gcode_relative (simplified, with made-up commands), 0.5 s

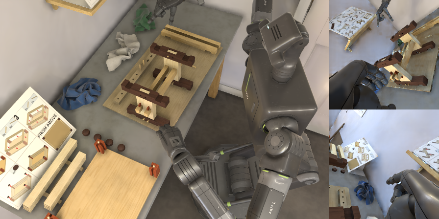R 415 -426 341, 41 19 -89, 80 40 45, 72, tips 15 -12 123, 15 106 124, 7 44 74, -10 40 66, -21 39 59. L 386 135 262, 24 -37 -90, -18 89 -42, 41, tips 15 -19 125, 21 -74 126, 5 -75 126, -13 -75 121, -27 -77 110. Base. Camera 383 638 1223, 2 -55 -83, -100 1 -3

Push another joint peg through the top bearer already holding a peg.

T1 G91 G1 X13.9 Y-28.0 Z-25.9 A-4.7 B-3.8 C8.1 S49.7
T1 M100 (thumb) -0.8 13.6 1.1
T1 M100 (index) 0.0 -19.3 1.8
T2 G91 G1 X-0.3 Y0.5 Z0.1 A0.0 B0.0 C0.0 S40.5
